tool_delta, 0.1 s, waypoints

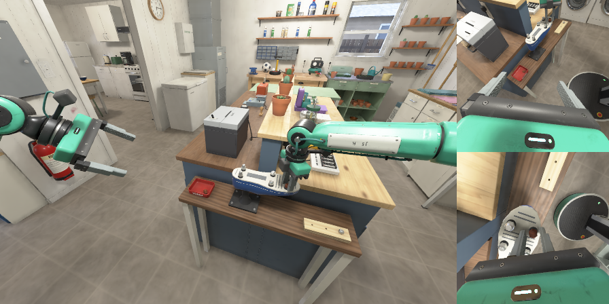R 218 429 429, 0 100 1, 19 1 -98, 29. L -275 244 359, 68 65 34, 16 32 -93, 110. Base. Camera 617, 0 55 83, 100 0 0

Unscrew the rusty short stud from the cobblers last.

R500499500500500500471 L500500501500500500500 B500501500
